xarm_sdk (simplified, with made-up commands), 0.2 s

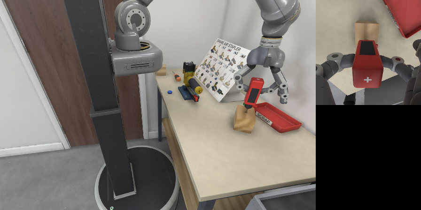R 490 -251 994, 3 -2 -100, 76 -65 3, 37, tips 0 -34 158, 30 95 176, 0 26 161, -30 94 176. Base. Camera -32 -681 1295, 22 81 -54, 96 -28 -1
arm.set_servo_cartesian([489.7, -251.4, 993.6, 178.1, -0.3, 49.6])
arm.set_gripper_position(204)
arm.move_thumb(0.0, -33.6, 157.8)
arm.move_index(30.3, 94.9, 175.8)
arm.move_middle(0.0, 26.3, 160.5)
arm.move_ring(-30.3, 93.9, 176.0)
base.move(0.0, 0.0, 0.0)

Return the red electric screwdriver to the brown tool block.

arm.set_servo_cartesian([489.6, -251.1, 993.3, 178.2, -0.3, 49.6])
arm.set_gripper_position(235)
arm.move_thumb(0.0, -37.6, 157.3)
arm.move_index(30.3, 95.0, 175.7)
arm.move_middle(0.0, 29.2, 160.2)
arm.move_ring(-30.3, 94.0, 175.9)
